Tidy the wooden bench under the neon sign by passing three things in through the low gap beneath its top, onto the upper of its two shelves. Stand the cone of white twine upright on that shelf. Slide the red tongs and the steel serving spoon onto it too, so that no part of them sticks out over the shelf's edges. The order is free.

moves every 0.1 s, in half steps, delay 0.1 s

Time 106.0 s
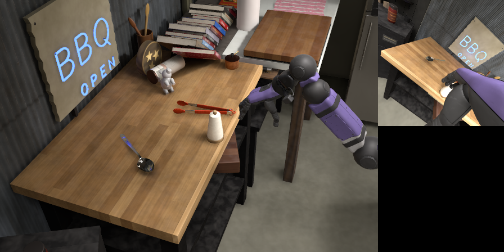C539 R549708509499600500407499536093t515490622i521603619m504605623r487605619l472601598e629715474

hold
Rm500499500
Ri498500500m500485501r500493502l500498501
Ri496500500m500461494r500464501l501481507
Ri495500500m501443477r501442485l504457503
Rm502450466r503441464l509441481
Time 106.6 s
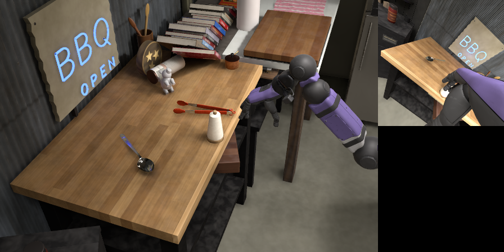C539 R549708509499600500407499536079t515490622i517603619m504565616r487568620l473580605e629715474

Rm502472471r504464462l509453467
Rm501490485r503485473
Rm501498494l503494489
Rt500501500i500499500m500499498r500499494l502498494
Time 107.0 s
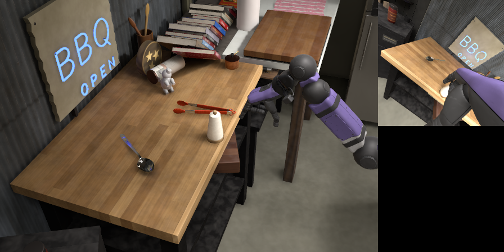C539 R549708509499600500407499536065t515490622i516603619m506537588r491532581l481533574e629715474

R500500500501502503500t500509500i499492502
R502500501502504507500t500512500i499490503r500500498
R503502503504506514500t500511500
R504504506506510521500t500505500i500493502
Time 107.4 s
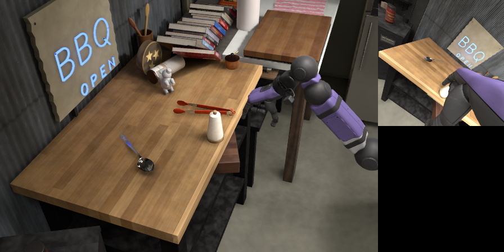C539 R549708510494600501408494539049t515501622i515594621m506536587r491532578l482532570e631717473

R504508506506514527500t500504500i500497501
R506508506506518532500t500503500i500496501
R508508509508518534500t500503500
R510508509508518534500t500504500i500494501m500500499
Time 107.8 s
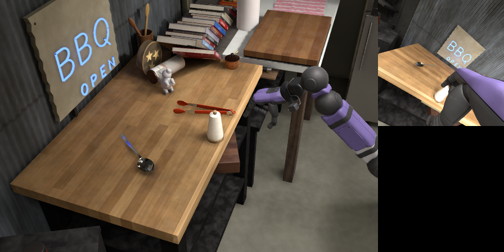C539 R550709512475596508416474548042t515505622i515589622m506536587r492532578l482532570e642723468

R511510512505518535500t501515499i501483501m500499496r500499496l501500497
R510510514503518535500t500503500i500496500m500500499r500500499l500501500
R513512517503518535500t500496500i500506499m500501501r500500501
R514514521501518534500
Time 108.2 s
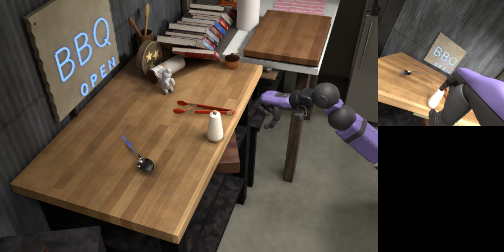C539 R551711515454587514431454557033t515511622i516583623m506536585r492531577l481532570e655728462

R517518525499518535500
R517522531497518535500m500500501
R520524536493520534500
R522528541489522532500
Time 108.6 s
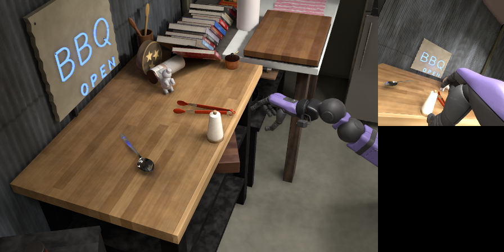C539 R554714521437575520452442566041t515507622i516588622m506537587r492531578l481533570e667730457

R525532546486522529500
R527536551483524526500
R529538558480526521500
R530540561479526518500
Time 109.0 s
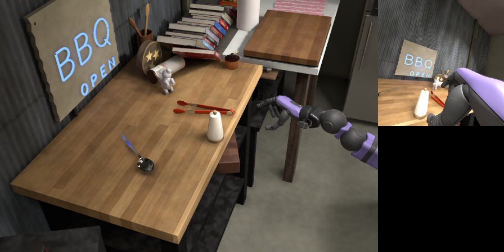C539 R559721532427565523475444579041t515506622i516588622m506537587r492531578l481533570e671730455

R532544563477526513500
R532546563473526510500
R532544563472526503500
R532544563471526499500
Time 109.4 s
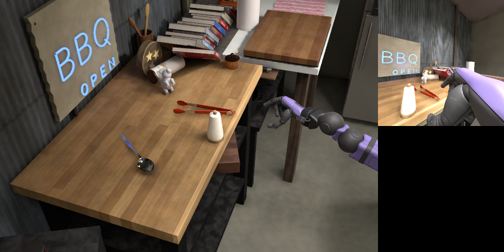C539 R565730544427564524493458590041t515506622i516588622m506537587r492531578l481533570e669730456

R528540562471524492500
R527542559470522488500
R525538557470520484500
R525536552471518480500
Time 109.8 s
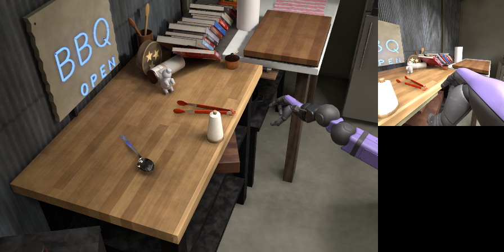C539 R571739556435573521506478597041t515506622i516588622m506537587r492531578l481533570e662729462

R522532549473514479500
R520530542476510477500
R516524533481508481500
R510516522485506487500
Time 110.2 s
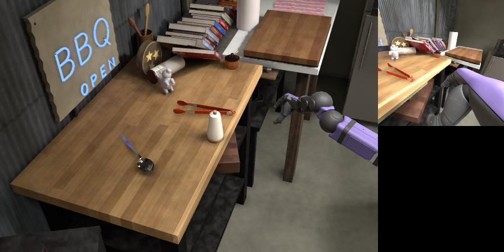C539 R576745565447584512512493599041t515506622i516588622m506537587r492531578l481533570e653726471

R506510513492504491500
hold
R500500500498500499500
hold
